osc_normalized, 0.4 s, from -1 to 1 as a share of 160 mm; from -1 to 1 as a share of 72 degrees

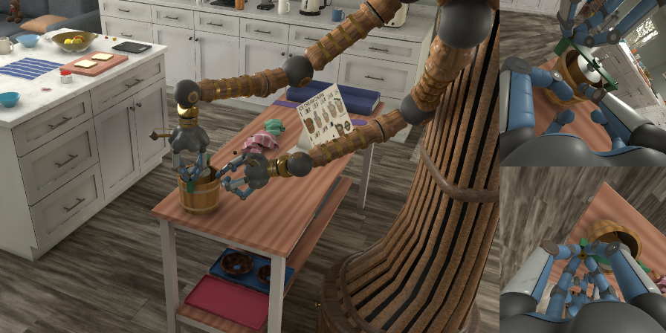R 779 18 827, 0 0 -100, -62 -79 0, 16, tips 0 -19 178, 18 -1 178, 0 17 175, -17 -1 178. L 683 -43 786, 92 -25 -31, 30 -8 95, 15, tips 0 1 179, 34 0 132, 0 -34 132, -34 0 132. Base. Camera 615 1502 1714, -2 -87 -50, -100 1 2

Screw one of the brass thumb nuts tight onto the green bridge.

[0.002, -0.003, 0.008, 0.000, 0.003, 0.371, 0.79, 0.000, -0.036, 0.007, 0.056, 0.001, 0.020, -0.001, 0.032, 0.012, -0.065, -0.002, 0.022, 0.000, 0.000, 0.000, 0.000, 0.000, 0.000, 1.00, 0.000, 0.000, 0.000, 0.000, 0.000, 0.000, 0.000, 0.000, 0.000, 0.000, 0.000, 0.000, 0.000, 0.000, 0.000]
